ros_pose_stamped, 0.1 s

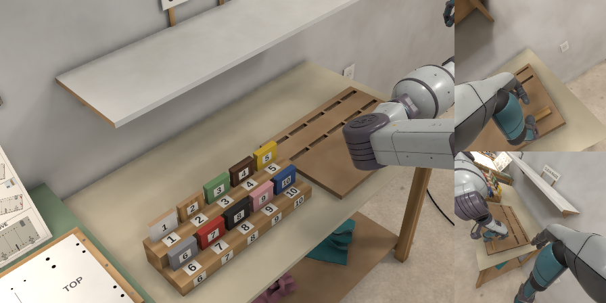R 508 -532 1081, 0 0 -100, 83 55 0, 119, tips 21 -14 152, 30 130 154, 6 130 155. L 556 -307 824, 0 1 -100, -99 12 0, 16, tips 24 -33 133, 26 -83 135, 9 -55 92. Base. Camera 99 1066 1824, 53 -55 -64, -75 -66 -7
right_pose: {position: {x: 0.5075, y: -0.5316, z: 1.0805}, orientation: {x: 0.474, y: 0.880, z: 0.002, w: 0.001}}
right_gripper: {position: 0.1190}
right_thumb: {thumb_x: 0.0213, thumb_y: -0.0136, thumb_z: 0.1519}
right_index: {index_x: 0.0299, index_y: 0.1296, index_z: 0.1536}
right_middle: {middle_x: 0.0058, middle_y: 0.1303, middle_z: 0.1545}
left_pose: {position: {x: 0.5562, y: -0.3069, z: 0.8237}, orientation: {x: -0.663, y: 0.749, z: 0.003, w: 0.002}}
left_gripper: {position: 0.0161}
left_thumb: {thumb_x: 0.0241, thumb_y: -0.0326, thumb_z: 0.1330}
left_index: {index_x: 0.0259, index_y: -0.0835, index_z: 0.1348}
left_middle: {middle_x: 0.0088, middle_y: -0.0547, middle_z: 0.0923}
base: {forward: 0.0000, left: 0.0000, turn_left: 0.000}

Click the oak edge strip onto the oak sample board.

right_pose: {position: {x: 0.5076, y: -0.5309, z: 1.0807}, orientation: {x: 0.474, y: 0.880, z: 0.002, w: 0.001}}
right_thumb: {thumb_x: 0.0212, thumb_y: -0.0135, thumb_z: 0.1519}
right_index: {index_x: 0.0300, index_y: 0.1295, index_z: 0.1536}
left_pose: {position: {x: 0.5566, y: -0.3093, z: 0.8087}, orientation: {x: -0.663, y: 0.749, z: 0.000, w: 0.001}}
left_thumb: {thumb_x: 0.0244, thumb_y: -0.0322, thumb_z: 0.1325}
left_index: {index_x: 0.0259, index_y: -0.0834, index_z: 0.1348}
left_middle: {middle_x: 0.0088, middle_y: -0.0547, middle_z: 0.0925}
